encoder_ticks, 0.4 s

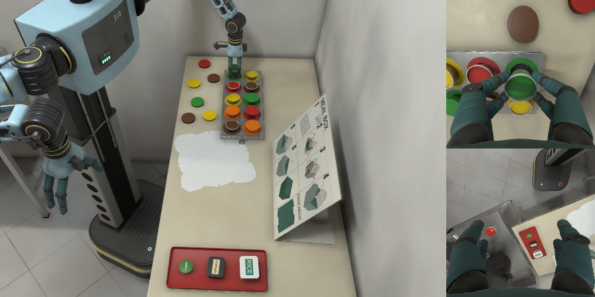R joints 85 114 -72 139 101 -97 -64, 269 -392 373, 0 0 -100, 0 100 0, 112, tips 19 -66 131, 19 66 131, -19 66 131, -19 -66 131. L joints 39 94 -90 94 90 -38 -66, 268 538 69, 1 0 -100, -40 92 0, 32, tips 19 24 131, 19 -24 131, -19 -25 131, -19 26 131. Torso joints 897. Base. Camera 814 -712 1134, -28 58 -76, 90 44 0
3015,3345,1224,3625,3198,944,1316,112,19,-66,131,19,66,131,-19,66,131,-19,-66,131,2490,3116,1022,3119,3068,1612,1299,32,19,24,131,19,-24,131,-19,-25,131,-19,26,131,897,0,0,2048

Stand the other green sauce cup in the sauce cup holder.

3015,3344,1224,3625,3198,944,1317,112,19,-66,131,19,66,131,-19,66,131,-19,-66,131,2481,3096,1014,3101,3064,1627,1303,17,19,19,130,19,-17,129,-19,-16,129,-19,18,129,897,0,0,2048
